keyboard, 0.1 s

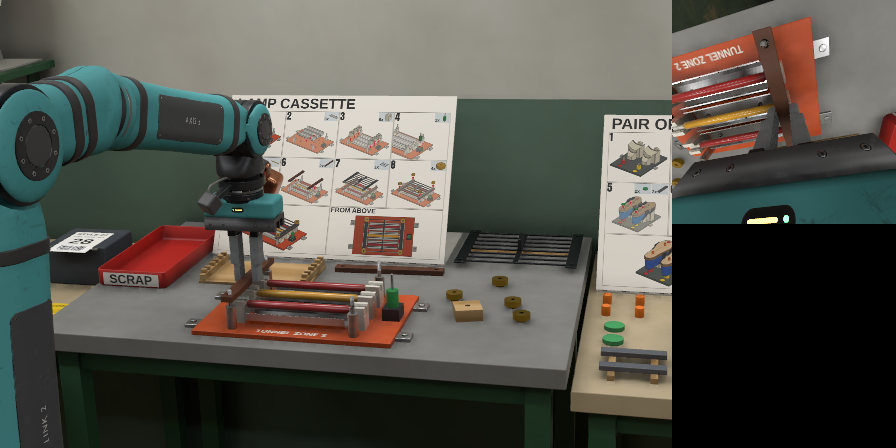R -156 532 1570, 0 100 0, -96 0 28, 17. Camera 598, -1 28 96, 100 4 0

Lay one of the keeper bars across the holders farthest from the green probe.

> f1 x17
